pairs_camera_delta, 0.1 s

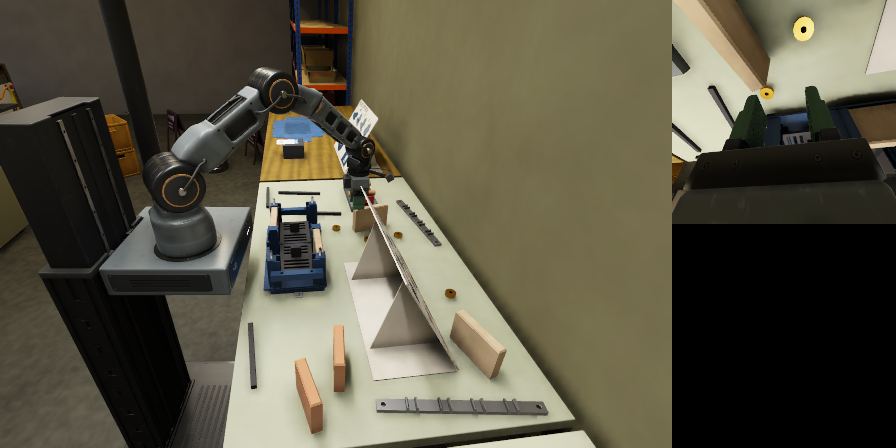R 70 -73 1193, -2 86 51, 12 51 -86, 46. Base. Camera 682, 2 -86 -51

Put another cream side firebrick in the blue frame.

position x=+29 y=-11 z=+30 rotation rx=+0.2 ry=-7.4 rz=-4.7 | base forward=+0 left=+0 turn_left=+0.0
